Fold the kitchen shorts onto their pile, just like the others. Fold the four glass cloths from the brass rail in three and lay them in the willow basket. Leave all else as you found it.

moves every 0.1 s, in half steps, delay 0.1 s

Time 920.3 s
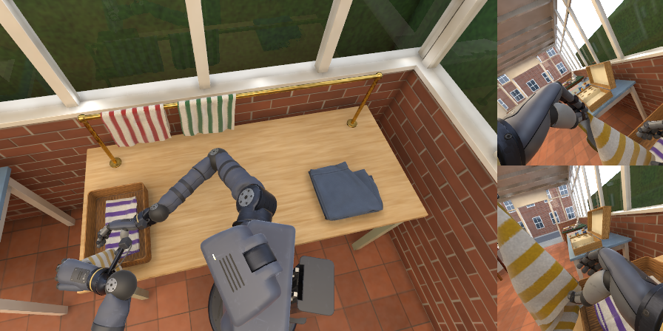C560 R380766312455551426411473536047t515514625i521577626m504574626r488575622l473578609e477751399 L379718289447582522583555492000t516459625i523449626m506451625r487453621l473451610e417704196

R504502479t500505500i500494500m500494500r500494500l500496500
R504502483t500505500i500493500m500494500r500495500l500496500
Rt500506500i500493500m500494500r500494500l500496500
Rt500506500i500493500m500494500r500494500l500495500
Rt500506500i500493500m500494500r500494500l500495500
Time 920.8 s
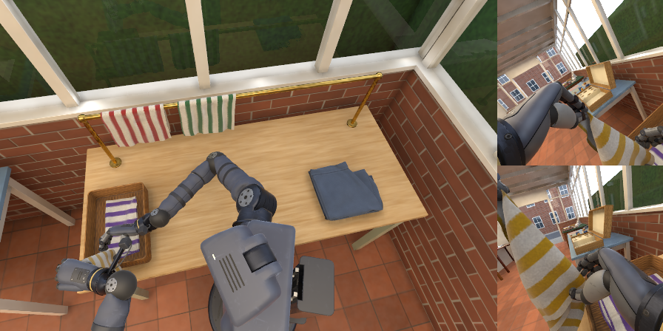C560 R380766309455551426411473536029t515522625i521566626m504565626r488566622l473571609e476753397 L379718289447582522583555492000t516459625i523449626m506451625r487453621l473451610e417704196

Rt500507500i500493500m500494500r500494500l500495500
Rt500507499i500493499m500494499r500494500l500495500
Rt500507499i500493499m500494499r500494500l500495500
Rt500506500i500494500m500495500r500494500l500495500
Ri500495500m500496500r500494500l500495500
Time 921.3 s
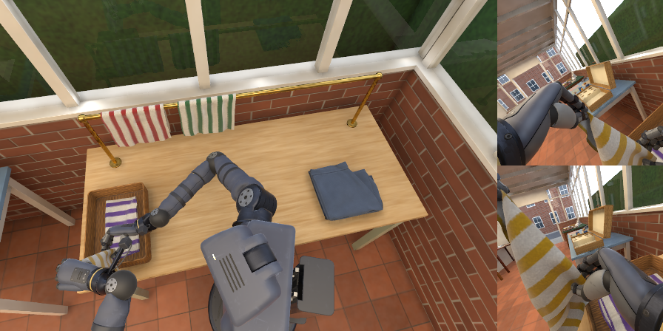C560 R380766309455551426411473536008t515532625i521555626m504556625r488556622l472562609e476753397 L379718289447582522583555492000t516459625i523449626m506451625r487453621l473451610e417704196

Rt500504500i500495500m500496500r500494500l500494500
Rt500506500i500494499m500495500r500494499l500494500
Rt499506499i500495499m500495500r500494499l500494500
Rt499506500i500495499m500495500r500495500l500494500
Rt500507500m500495500l500494500
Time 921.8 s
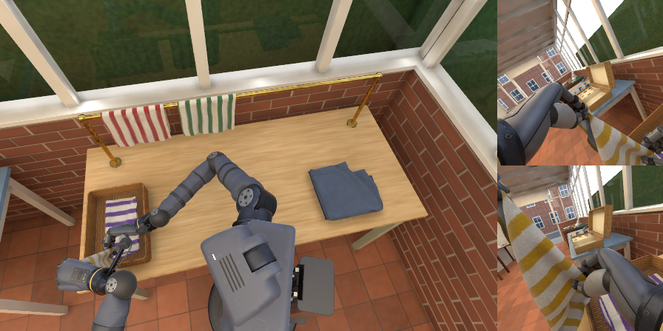C560 R380766309455551426411473536000t515536625i522551626m504550626r488548622l472553610e476753397 L379718289447582522583555492000t516459625i523449626m506451625r487453621l473451610e417704196

Rt500504499i499498499m500498499l500495500
Rt501513496i499493497m501495498
Rt501520493i498489496m501493497
Rt502524491i499488495
Rm500493496
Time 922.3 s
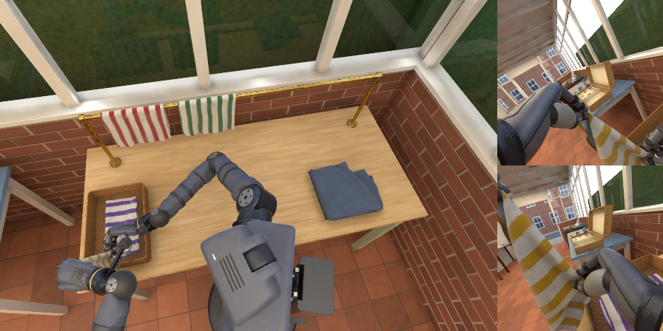C560 R380766309455551426411473536000t515535626i521550626m504549627r488547622l472549610e476753397 L379718289447582522583555492000t516459625i523449626m506451625r487453621l473451610e417704196

hold
hold
Rt503522492
hold
R500502498
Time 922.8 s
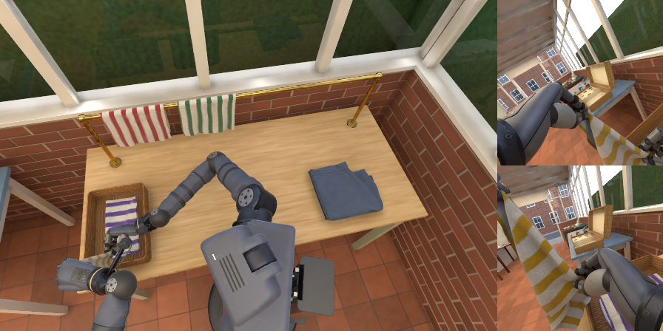C560 R380766309455551426411473536000t514537625i523549625m503549626r488547622l472549610e476753397 L379718289447582522583555492000t516459625i523449626m506451625r487453621l473451610e417704196

Rm502493497
hold
hold
hold
hold
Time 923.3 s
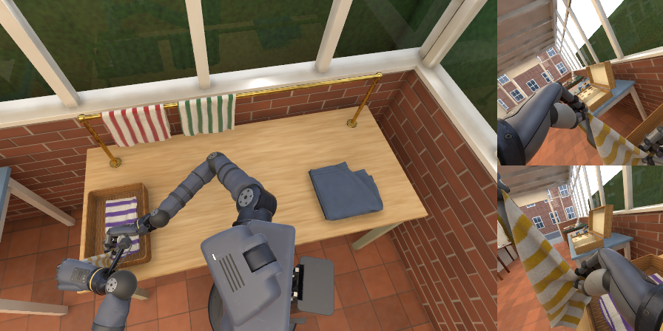C560 R380767308455551426411473536000t514537625i523549625m504549626r488547622l472549610e476753396 L379718289447582522583555492000t516459625i523449626m506451625r487453621l473451610e417704196

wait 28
R500494504502500500500 L502496500
R501488510504500500500 L502494500
R502482518508500501500e498470518 L502490500
R503476524510500503500 L502488500
R502470530512500501500 L502486502
R500466532514500500500 L502486502
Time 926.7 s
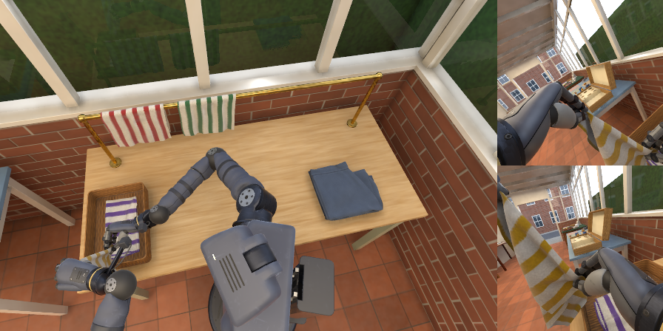C560 R381762314455556430411470534000t514537625i523549625m504549626r488547622l472549610e476745401 L380715289447582522583555492000t516459625i523449626m506451625r487453621l473451610e417703197

R500464532514500502500 L502488500
R500462532514500502500 L504488500
R500462530514498502500 L504486500
R500462530514498502500 L502486502
R498462531514500502500 L502488504
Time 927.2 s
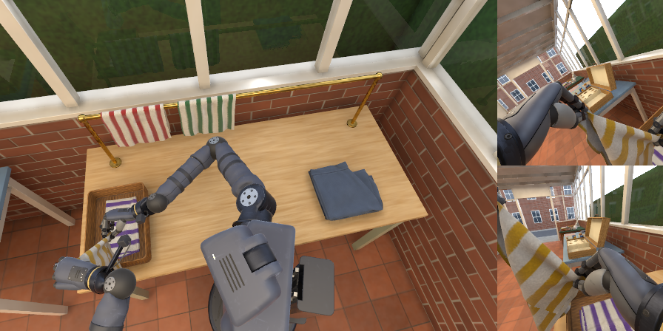C560 R380752323454564438411464529000t514537625i523549625m504549626r488547622l472549610e477734406 L380712289447582522583555492000t516459625i523449626m506451625r487453621l473451610e417701197

R498462531514500502500e506452515 L502490504
R498462531514498502500e510452517 L502492504
R498460531515498504500 L502492504
R498462531515498504500 L505494505
R500462530514498502500 L505498507
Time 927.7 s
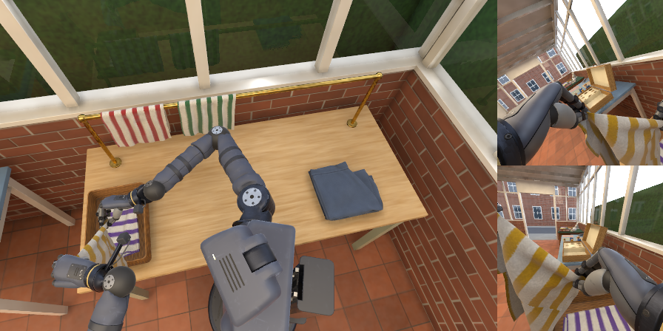C560 R380743330452569446412458523000t514537625i523549625m504549626r488547622l472549610e480723410 L381710290447582522583555492000t516459625i523449626m506451625r487453621l473451610e417700199

R500462530514500502500 L505500509
R498462531517500504500 L503500512
R498462531517498504500 L503500512
R498462531517498504500 L506502513
R498464532517498504500 L506502517
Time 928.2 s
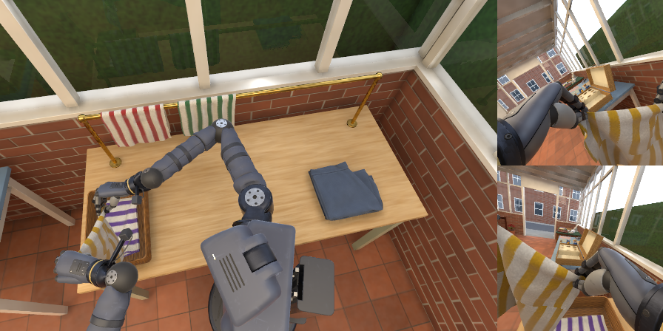C560 R379733339451575456413453516000t514537625i523549625m504549626r488547622l472549610e483716412 L382710293447582522583555492000t516459625i523449626m506451625r487453621l473451610e416700202

R498468534517498504500 L506502519
R498470536515498504500 L507504523e495494525
R501472538512498503500 L509506525500498502500e495490529
R501472540512498503500 L510506531
R499474542513496505500 L509510537500498502500
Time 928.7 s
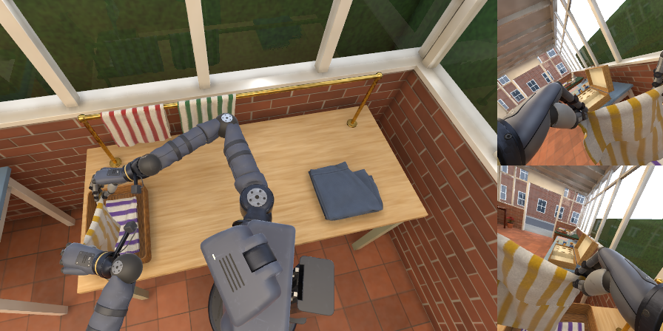C560 R379724350449579466415448507000t514538625i523549625m504549626r488547622l472549610e488710414 L384711300447582521583556493000t516459625i523449626m506451625r487453621l473451610e414699209

R499478542513496505500 L509512541
R500482546512498503500 L509514543500498500500
R499486544512496503500 L509512543500496502500
R499490544510496503500e519490504 L511512543
R501494544508498503500e523492505 L509512543
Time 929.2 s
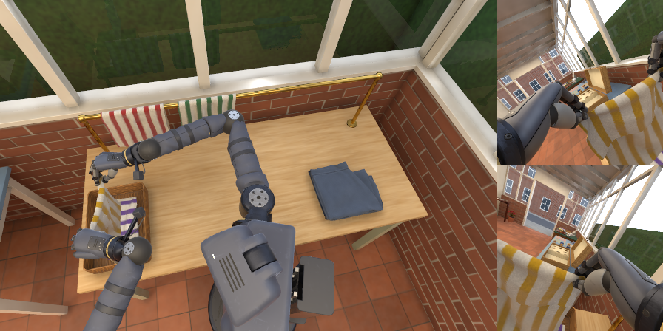C560 R379720361448581473416445498000t514538625i523549625m504549626r488547622l472549610e493708415 L386714310445581520582557495000t516459625i523449626m506451625r487453621l473451610e413700222

R501496544506498503500e519496504 L509512543
R501496544504498502500e519500504 L509512543
R501496544504498502500e519500504 L507512543
R501498540504498502500e514498502 L507512541
R500498534504498502500 L507510537
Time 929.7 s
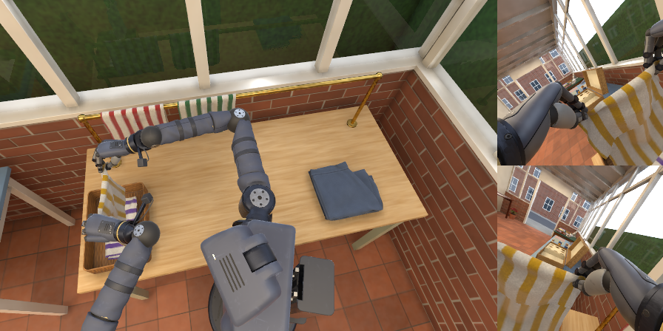C560 R379719374447581476418444493000t514538625i523549625m504549626r488547622l472549610e498707416 L388718323445581520582557494000t516459625i523449626m506451625r487453621l473451610e413701234

R501500526504498502500 L505508528
R502500516 L504504518
R501500508 L503502510
L500500502
hold
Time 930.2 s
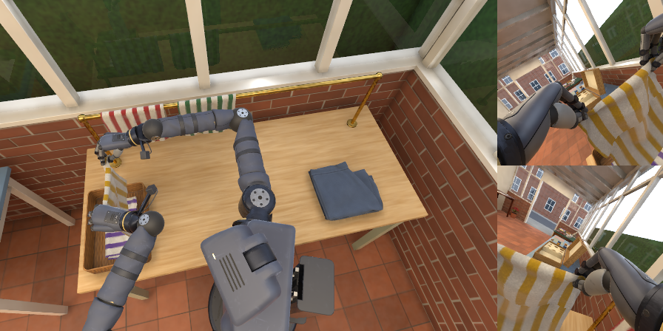C560 R379719379446581477418443491000t514538625i523549625m504549626r488547622l472549610e499707417 L389719328445581520582557495000t516459625i523449626m506451625r487453621l473451610e414701239

hold
hold
R500498500
hold
hold
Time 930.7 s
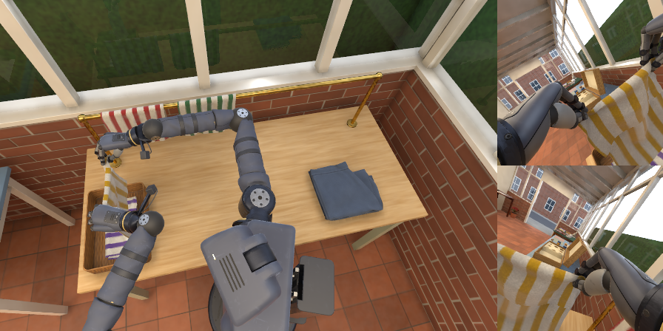C560 R379719379446581477418443491000t514538625i523549625m504549626r488547622l472549610e499707417 L389719328445581520582557494000t516459625i523449626m506451625r487453621l473451610e414701239

hold
hold
hold
hold
hold
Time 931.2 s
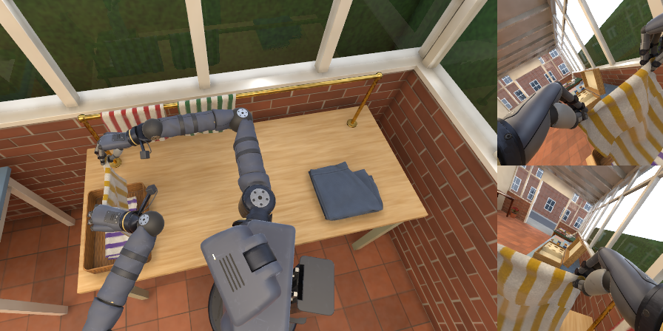C560 R379719379446581477418443491000t514538625i523549625m504549626r488547622l472549610e499707417 L389719328445581520582557494000t516459625i523449626m506451625r487453621l473451610e414701239

hold
hold
hold
hold
R500508500502500500500 L500504500e500496498
R500518500 L500510500498500498500e500498500
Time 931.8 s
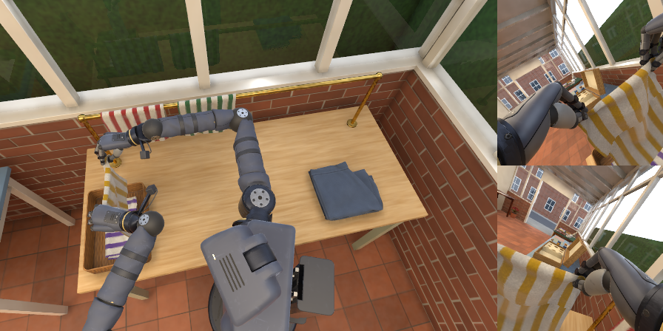C560 R379719379446581477418443491000t514538625i523549625m504549626r488547622l472549610e499707417 L389719328445581520582557495000t516459625i523449626m506451625r487453621l473451610e414701239

R500530498504500500500 L500518502e500502504
R500536500506500499500 L498524502496498498500
R498544500506500499500 L498528502496498498500
R496550498506500499500 L496532502494500499500
R496552497506500499500 L496534500494500499500
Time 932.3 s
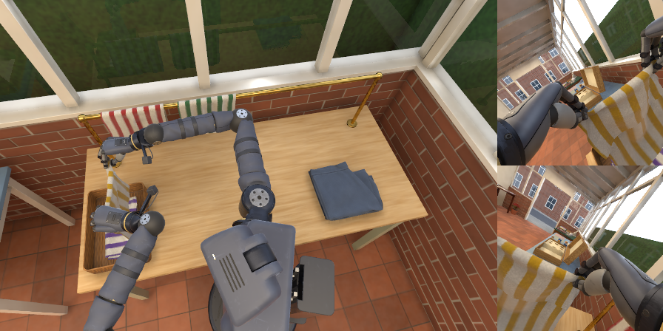C560 R378730379447583482418444489000t514538625i523549625m504549626r488547622l472549610e499709417 L389726329446583517583556493000t516459625i523449626m506451625r487453621l473451610e414703240

R496550498506500499500 L494532501496498498500
R496548498506500497500 L494532501496498498500
R494544499504500498500 L494534499498498496500
R492542497504498498500 L492536497498496496500
R487542495 L488534497500496496500e500510504
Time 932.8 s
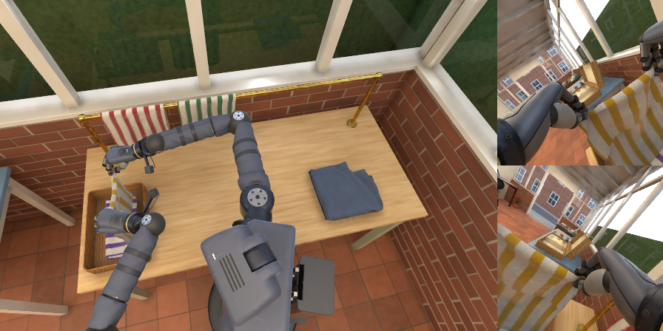C560 R377742379448584485417446486000t514538625i523549625m504549626r488547622l472549610e497712416 L387734328448584513584553492000t516459625i523448626m506451625r487453621l473451610e414708241

R485542496502500496500 L486534498500496496500
R483544496 L483534496500496496500
R479540496502500496500 L481536494500496496500
R477540495 L477536495
R475540493502500498500 L475536493500496498500
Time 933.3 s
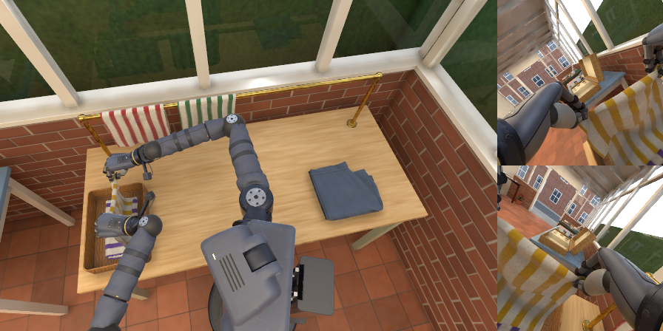C560 R372753378451586486415449485000t514538625i523549625m504549626r488547622l472549610e490716415 L383744328450586511586551495000t516459625i523448626m506451625r487453621l473451610e414713241

R473540493502500496500 L471534493502496496500
R469538494e462508486 L469534494502496496500
R467538494502500498500e460508485 L467536492500496496500
R465536492502500498500e458506483 L465536492500496496500
R463536492502500496500e457508481 L463536492
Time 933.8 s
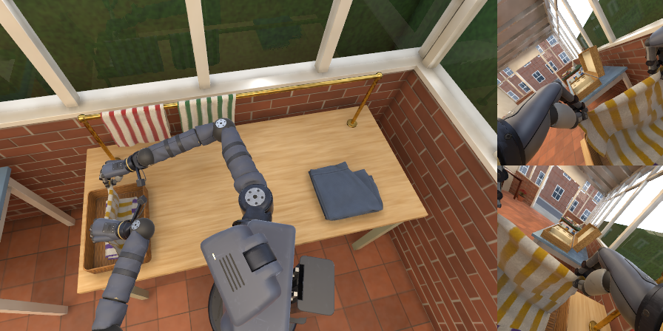C560 R364764376454588486414452484000t514538625i523549625m504549626r488547622l472549610e480718411 L375754326453588509588547498000t516459625i523448626m506451625r487453621l473451610e414718240

R459534491e455512477 L461534491500496498500
R457534491502500498500 L458536489500496496500
R455534491502500496500 L457536491500496496500
R453532492 L452536490500496498500e502512500
R452530490502500498500 L455534491502498498500
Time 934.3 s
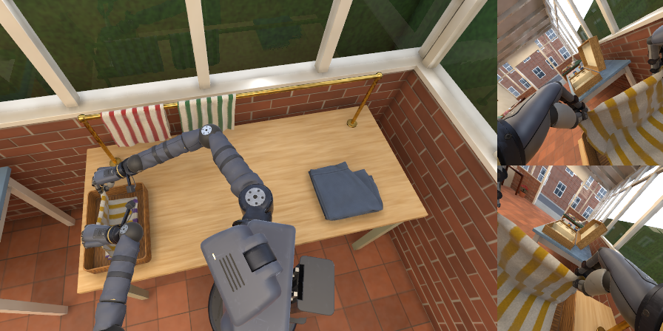C560 R353774374457589487412455483000t514538625i523549625m504549626r488547622l472549610e467719403 L363764324455589507589545501000t516459625i523448626m506451625r487453621l473451610e414722240

R455528491502502498500 L455532491502498496500
R451524492502502498500e455520459 L452534490500496496500
R446526490502500496500e458550455 L448534488500496498500
R446526490 L450534488500496498500
R453524492502500498500 L452530490500496498500
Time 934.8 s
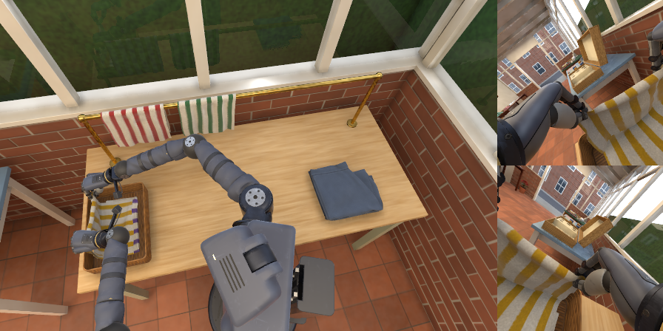C560 R338782370460591488411458483000t514538625i523549625m504549626r488547622l472549610e454726392 L349774320458591506591542504000t516459625i523448626m506451625r487453621l473451610e415727242

R463516492 L463524492
R473510493502500500500 L475516493500498498500
R486506498 L487508495
R494502499
hold
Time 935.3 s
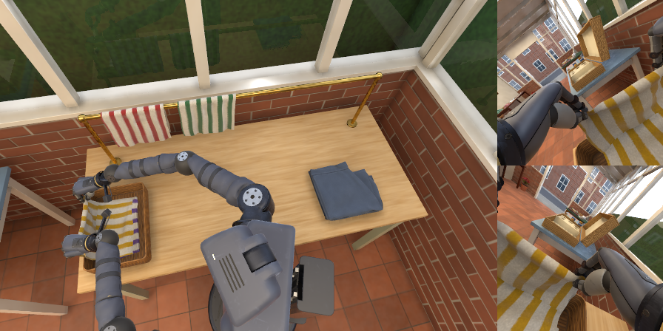C560 R332785369461591489410459483000t514538625i523549625m504549626r488547622l472549610e449732384 L343778319460591505591540506000t516459625i523448626m506450625r487453621l473451610e416729245

hold
hold
hold
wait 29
R506498501500500498500 L506498501
R514496502502500496500 L512496503502500498500
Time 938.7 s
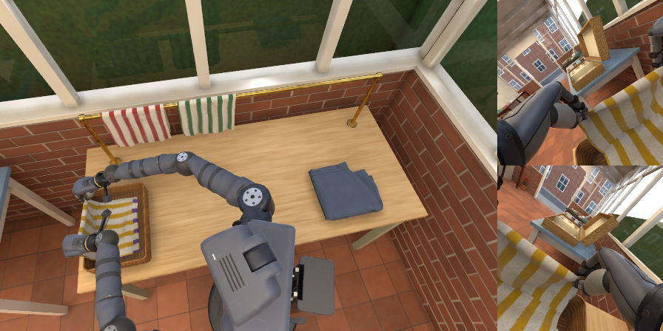C560 R332785369461591489410459483000t514538625i523549625m504549626r488547622l472549610e449732384 L343778319459591505591540506000t516459625i523448626m506450625r487453621l473451610e416729244

R523492505501500494500 L521494506501500494500
R529492507501500494500 L529492507499498492500
R533494506501500492500 L537494508499498490500
R537498508503500490500 L541498509501498488500
R541502509503498488500 L541502509501498488500
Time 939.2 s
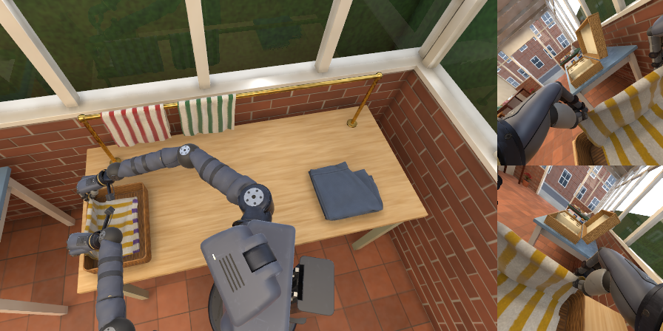C560 R339784371466594490408465483000t514538625i523549625m504549626r488547622l472549610e454725391 L350777321465594505594534507000t516459625i523448626m506450625r487453621l473451610e416728244

R541506507503498488500e519474524 L543508507501498488500
R537510506501500488500e514480518 L541512507501498490500
R531514506501500490500e510488513 L535516508501498490500
R527522505501500492500 L531524508499498492500
R523528503501500494500 L529530507499498494500
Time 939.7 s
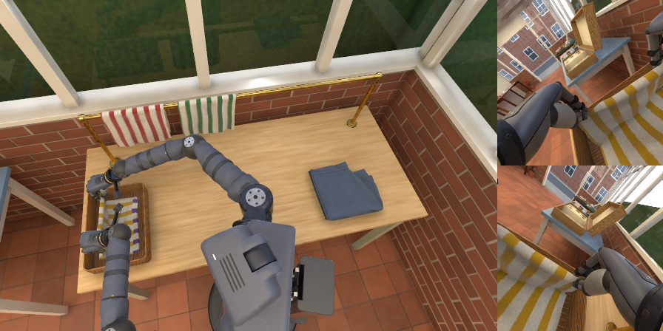C560 R350787373476597492405475482000t514538625i523549625m504549626r488547622l472549610e458720396 L362781323475597505597524509000t516458625i523448626m506450625r487453621l473451610e417730244

R521532504501500494500 L529536507501498494500
R521536506501500494500 L525540505501498494500
R521536504501498494500 L525540503499498494500
R519534504502498496500 L525540503499498494500
R517532504502500496500 L525538505502498496500
